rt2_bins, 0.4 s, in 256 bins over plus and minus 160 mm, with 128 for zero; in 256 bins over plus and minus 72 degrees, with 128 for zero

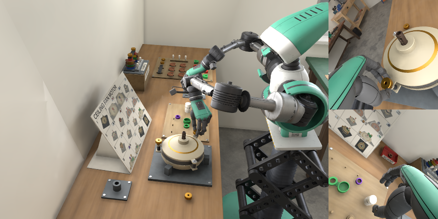R 442 -208 151, 0 1 -100, 100 1 0, 51, tips 15 14 124, 23 80 125, 6 80 125, -10 40 66, -22 39 60. L 408 93 101, 0 1 -100, 50 -86 -1, 18, tips 15 -30 124, 24 -64 126, 6 -61 124, -11 -43 56, -22 -42 51. Base. Camera 456 1283 926, 7 -85 -52, -99 -10 3

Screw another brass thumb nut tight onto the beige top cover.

0 128 128 128 128 128 128 119 128 128 128 128 128 128 128 128 128 128 128 128 128 128 128 128 128 128 128 128 147 210 127 142 132 130 115 132 128 123 130 128 128 128 128 128 128 128 128 128
